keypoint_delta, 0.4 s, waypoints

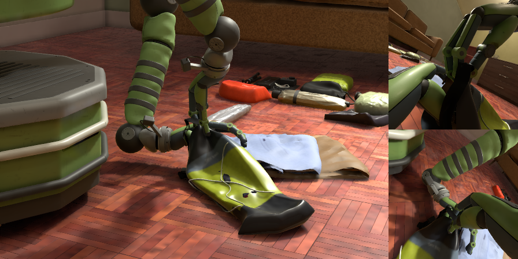R 42 437 1467, 15 99 -7, -40 12 91, 0, tips 14 45 146, 24 55 146, 6 56 146. L 92 498 1469, 73 31 -60, -68 44 -59, 95, tips 15 14 145, 23 -96 144, 6 -96 144. Camera 552, 1 29 96, 100 -3 0

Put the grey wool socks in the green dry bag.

R500500500t502514497i499495499m500494498 L482496532497502497503498503t500500500i500500500m500500500
